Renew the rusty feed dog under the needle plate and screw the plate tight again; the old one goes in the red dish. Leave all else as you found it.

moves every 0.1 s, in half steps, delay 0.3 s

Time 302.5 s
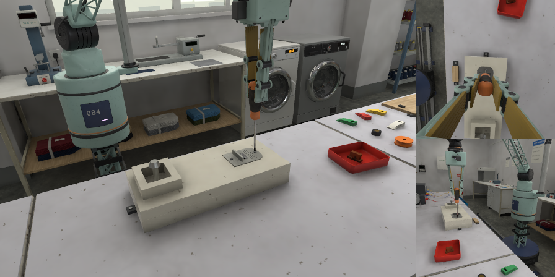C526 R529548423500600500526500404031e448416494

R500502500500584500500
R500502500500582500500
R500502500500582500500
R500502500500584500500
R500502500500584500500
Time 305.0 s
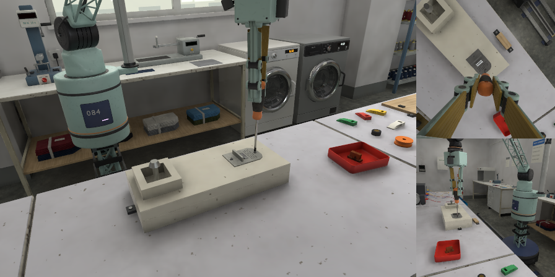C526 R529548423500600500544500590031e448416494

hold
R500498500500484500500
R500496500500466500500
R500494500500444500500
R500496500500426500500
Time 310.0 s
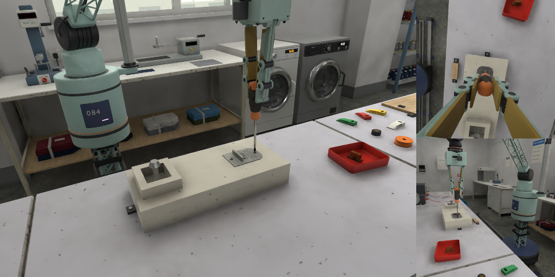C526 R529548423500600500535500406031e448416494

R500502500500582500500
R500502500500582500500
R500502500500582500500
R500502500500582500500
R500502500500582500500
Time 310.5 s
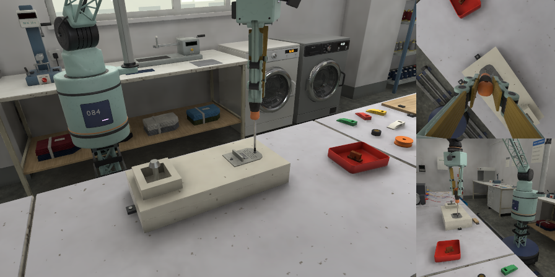C526 R529548423500600500460500408031e448416494

R500502500500582500500
R500502500500582500500
R500502500498582500500
R500502500500584500500
R502502500500584500500
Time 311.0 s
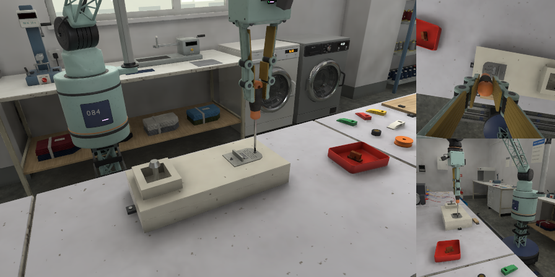C526 R529548423500600500408500461031e448416494

R500502500500584500500
R500502500498584500500
R500502500500570500500
R500502500500538500500
hold
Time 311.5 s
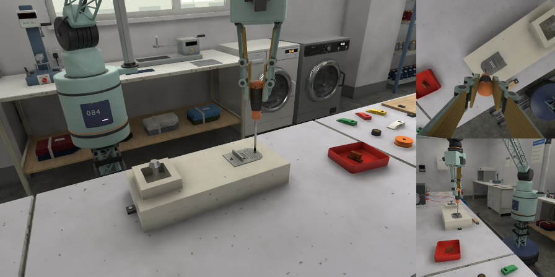C526 R529548423500600500406500535031e448416494

hold
R500496500
R500488500
R500478500
R498466498
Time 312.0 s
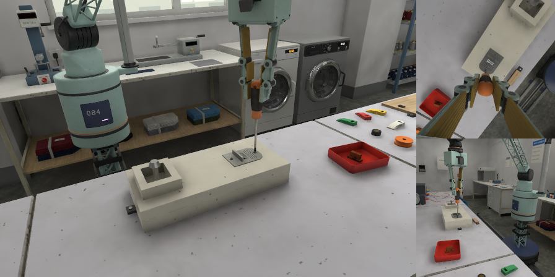C526 R529548423500600500422500562031e448416494

R494452489500496500500
R483448479500488500500
R474476465500476500500
R467486456500468502500
R467486458493466503500
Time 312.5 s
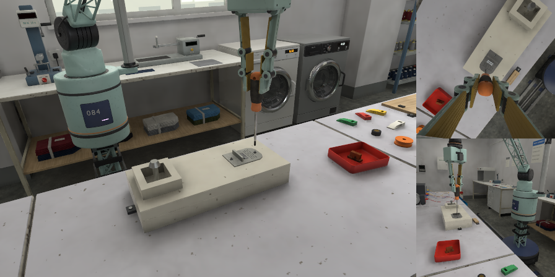C526 R528541421500600500420500560031e446414495

R469492468486468508500
R473496483478472510500
R477500492472474511500
R480504498469476513500
R479506502469476513500
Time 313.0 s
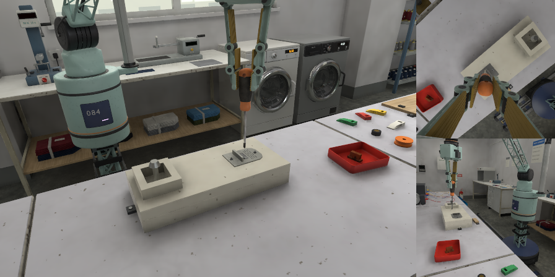C526 R520538412498600494407500536031e442412492

R473512501471476513500
R467512500474474512500
R465514494476474510500
R459514489478472508500
R450516483479470506500
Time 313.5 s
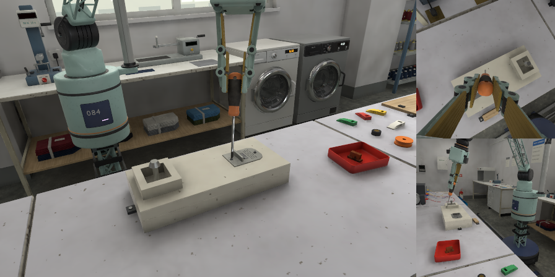C526 R513540411492594468401497515031e441404503

R441512475481468505500
R433512468483466503500
R426512457487468502500
R420510447490468498500
R417508439493468495500
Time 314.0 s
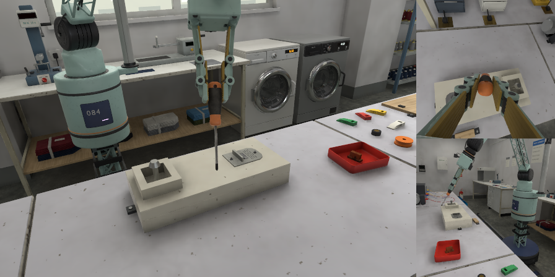C526 R500543406499585448401492487031e434396509

R416506436497470493500
R418504433501472494500
R420502427501472494500
R422502425499472494500
R422504423497474491500
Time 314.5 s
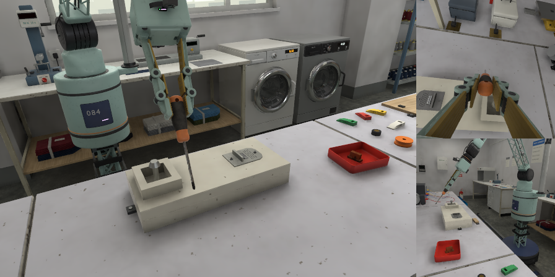C526 R479546391519581445409494459031e416390501

R424506424497474493500
R428518422495476493500
R433538429495478493500
R445554431495484493500
R455574445496488497500
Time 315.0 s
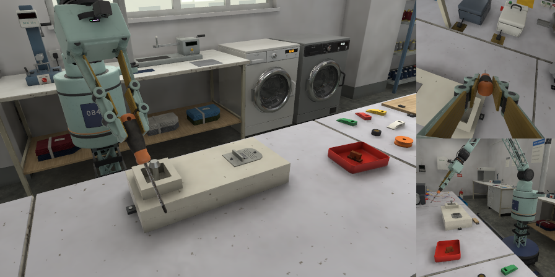C526 R458548372537580452422499437031e397392486

R472580461
R484576475498500500500
R492556488
R495536493
R498516500
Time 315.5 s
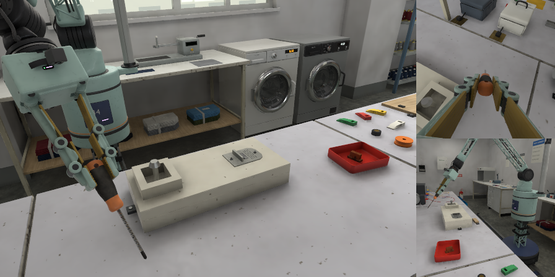C526 R446566358547577456431501428031e387406466

hold
hold
hold
R500508502
R497516504
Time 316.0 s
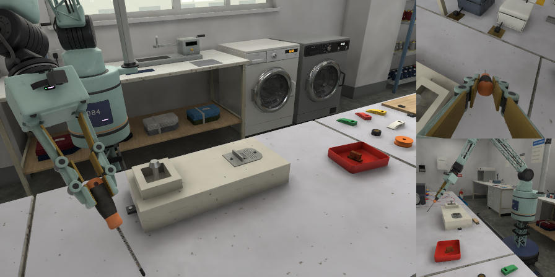C526 R445572357546577455430500428031e387411460

R488528510
R478534519
R473542524
R473550526
R475554524
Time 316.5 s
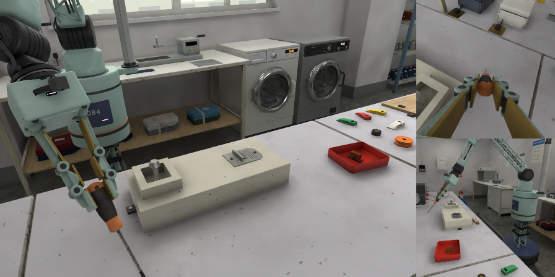C526 R444576358546576455430500428031e387413459

R478556522502498502500
R483560517
R487558516
R490552512
R493544507
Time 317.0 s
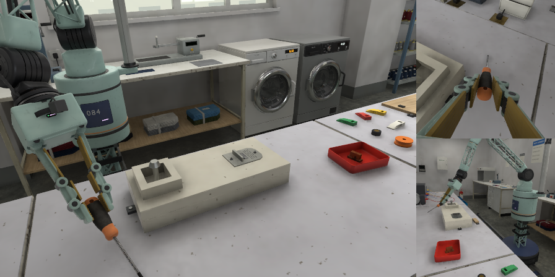C526 R438588364547576455431500428032e385418453

R495532505504500503500
R498520502502500502518
R498506502
R500504500
hold
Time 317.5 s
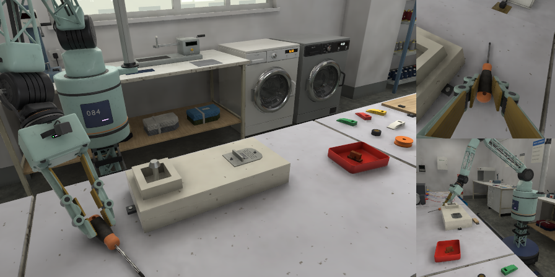C526 R435601366547576456431500428032e385427447

hold
hold
R495490503
R493478505
R490458510498502500500
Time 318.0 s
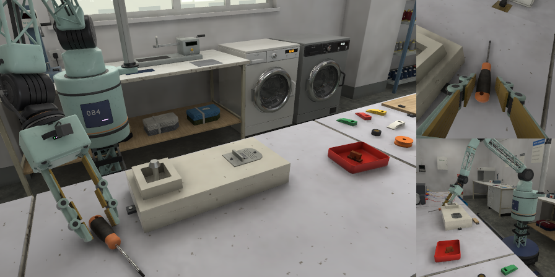C526 R435602366546577456431500428050e386427447

R487444514
R488428512
R491418506502500500500
R495418505504498501500
R497426506
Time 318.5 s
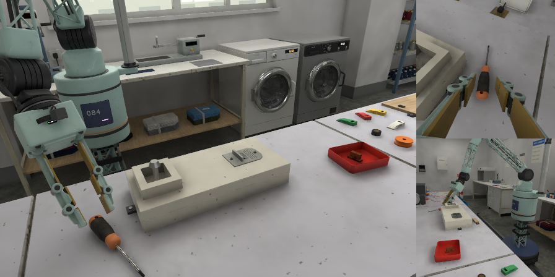C526 R433592369546576454430499428050e384420451

R498448502
R500470502
R500486500
hold
hold
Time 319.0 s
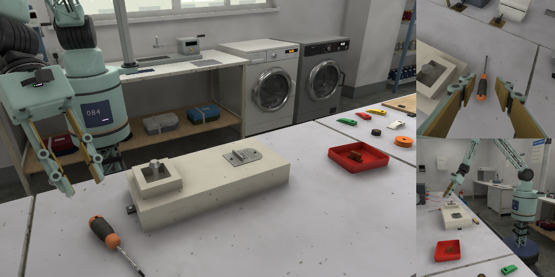C526 R431574370546577455430500428050e380406463

hold
hold
hold
hold
hold
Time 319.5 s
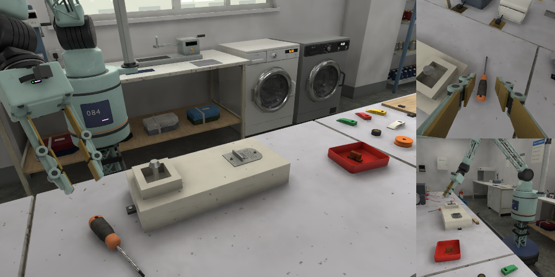C526 R431573370546577456431500428050e380405465

hold
hold
hold
hold
hold
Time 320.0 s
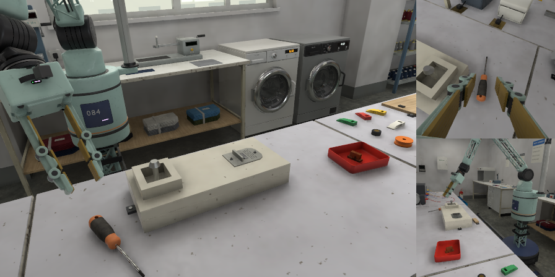C526 R431573370546577456431500428050e380405465

done
